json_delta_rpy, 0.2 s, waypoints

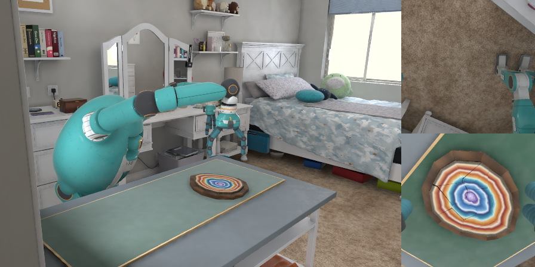R 637 -240 196, -1 -1 -100, -94 -34 2, 110, tips 0 -64 145, 12 62 147, -12 63 146. L 428 406 110, 0 0 -100, 0 -100 0, 126, tips 0 75 145, 12 -74 147, -12 -74 147. Base. Camera 842 -1455 575, -24 94 -25, 97 25 2

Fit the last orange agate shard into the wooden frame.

{"right": {"position": {"x": -5.3, "y": -15.3, "z": -0.5}, "rotation": {"roll": 0.7, "pitch": -0.5, "yaw": 0.0}, "thumb": {"thumb_x": 0.0, "thumb_y": -0.3, "thumb_z": 0.3}, "index": {"index_x": 0.0, "index_y": 0.4, "index_z": -0.1}, "middle": {"middle_x": 0.0, "middle_y": -0.3, "middle_z": 0.0}}, "left": {"position": {"x": 0.1, "y": 0.1, "z": -0.3}, "rotation": {"roll": 0.1, "pitch": 0.0, "yaw": 0.0}}, "base": {"forward": 0.1, "left": 0.2, "turn_left": 0.0}}
